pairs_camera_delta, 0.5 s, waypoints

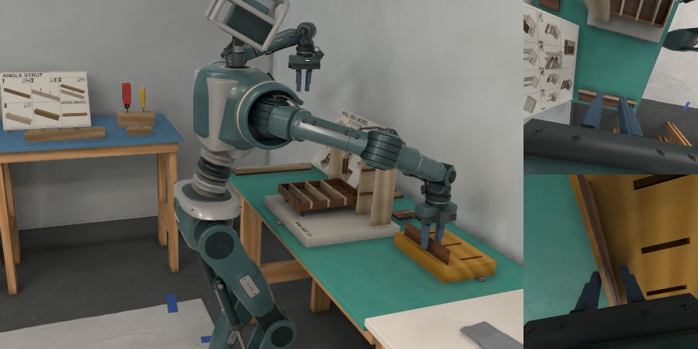R 481 195 1574, -4 95 32, 94 -7 33, 33. L 154 -324 2072, -4 95 32, -94 8 -33, 24. Base. Camera 744, 3 -95 -32

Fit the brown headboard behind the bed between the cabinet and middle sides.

R: position x=+0 y=-1 z=+0 rotation rx=-0.5 ry=+0.0 rz=-0.4 grip=-33 | L: position x=+0 y=+0 z=+0 rotation rx=-0.2 ry=-0.1 rz=+0.3 | base forward=+0 left=+0 turn_left=+0.0
